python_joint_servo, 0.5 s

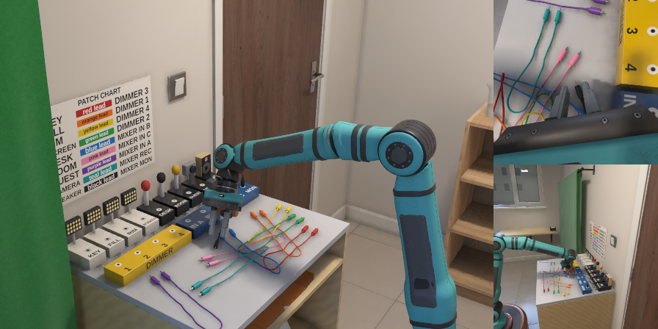R joints -25 10 102 34 81 65, 587 381 49, -37 43 -82, 75 66 0, 26. Camera -710 1126 949, 76 -50 -41, -54 -84 2
arm.servo_j([-0.437, 0.168, 1.784, 0.586, 1.407, 1.129])
arm.gripper.move(0.026)

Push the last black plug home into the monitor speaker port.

arm.servo_j([-0.429, 0.187, 1.793, 0.592, 1.392, 1.105])
